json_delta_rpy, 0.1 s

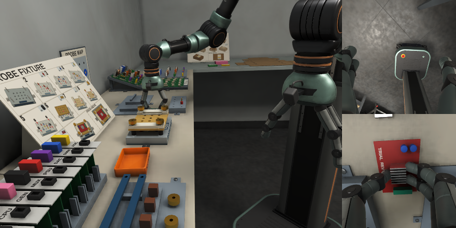R 430 -435 22, 0 0 -100, 74 -67 0, 20, tips 0 -20 145, 12 17 146, -12 17 146. L 484 182 114, 0 0 -100, 0 -100 0, 126, tips 0 75 145, 12 -74 147, -12 -74 147. Base. Camera 941 367 348, -56 -75 -35, -79 61 -5

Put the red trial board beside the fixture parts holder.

{"right": {"grip": 0.21, "thumb": {"thumb_x": 0.0, "thumb_y": -1.8, "thumb_z": 0.1}, "index": {"index_x": 0.0, "index_y": 1.7, "index_z": 0.1}, "middle": {"middle_x": 0.0, "middle_y": 1.7, "middle_z": 0.1}}}
